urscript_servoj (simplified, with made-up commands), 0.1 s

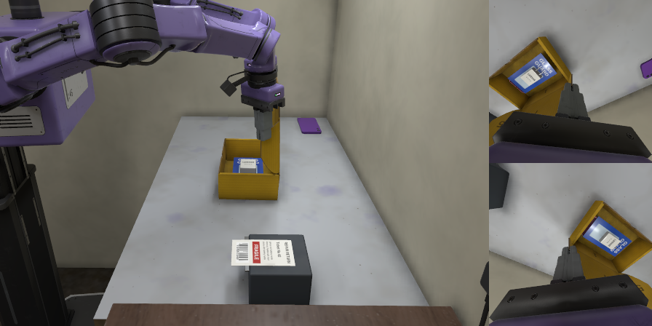R joints 115 27 61 84 -42 -86 38, 568 -121 198, 7 3 -100, -59 81 -1, 2. L joints 111 29 62 73 -40 -90 13, 608 168 199, 6 -5 -100, 78 63 2, 2. Torso joints 753. Base. Camera 418 -1005 548, 11 90 -43, 99 -11 1
right: servoj([2.0000, 0.4740, 1.0692, 1.4648, -0.7394, -1.5093, 0.6658])
right: rq_move(250)
left: servoj([1.9402, 0.4979, 1.0857, 1.2795, -0.7040, -1.5644, 0.2351])
left: rq_move(250)
set_torso([0.753])
set_base([0.000, 0.000, 0.0000])

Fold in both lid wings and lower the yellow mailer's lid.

right: servoj([2.0048, 0.4191, 1.0262, 1.4354, -0.6954, -1.4907, 0.8900])
right: rq_move(254)
left: servoj([1.9610, 0.4557, 1.0233, 1.2835, -0.6640, -1.5383, 0.4638])
left: rq_move(255)
set_torso([0.751])
set_base([0.000, 0.000, -0.0001])
